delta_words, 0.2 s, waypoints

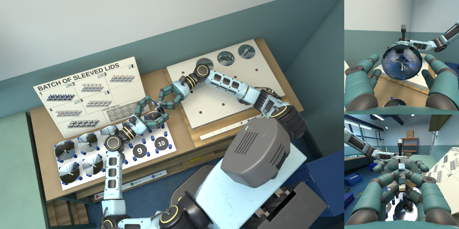R -43 1027 438, -76 0 -65, -65 0 76, 0, tips 18 -4 129, 19 6 130, -19 5 130, -19 -5 129. L -63 1028 420, 72 -2 69, 69 -1 -72, 92, tips 19 54 131, 19 -54 131, -19 -54 131, -19 54 131. Base. Camera 2057, 0 93 36, 100 0 0

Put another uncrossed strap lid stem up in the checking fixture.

R right 0t500511494i500481489m500481489r500517490 L right 6 away 5 tipaway 0 open 1t500500500i500500500m500500500r500500500 B500500500
